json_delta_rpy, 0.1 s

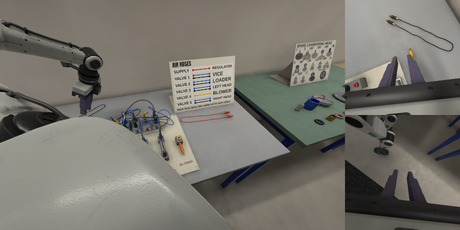R 270 -461 195, 0 34 -94, 100 0 0, 27. L 121 647 134, -41 27 -87, 68 73 -9, 27. Base. Head 45 45. Camera 127 57 511, 50 50 -71, 71 -71 0

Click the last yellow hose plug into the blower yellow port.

{"left": {"position": {"x": -0.6, "y": 7.7, "z": -17.4}, "rotation": {"roll": 3.6, "pitch": 2.1, "yaw": 0.5}}}
